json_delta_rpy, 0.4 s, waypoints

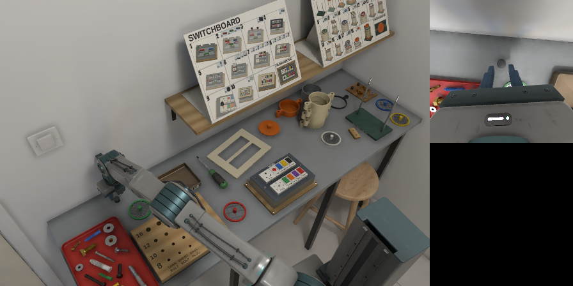R 322 -701 50, 7 -19 -98, -96 -29 -1, 32. Base. Camera 376 156 1182, -33 -59 -74, -88 48 0

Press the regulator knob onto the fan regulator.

{"arm": {"position": {"x": 1.8, "y": -2.0, "z": -10.0}, "rotation": {"roll": -0.5, "pitch": 0.1, "yaw": 0.3}}}
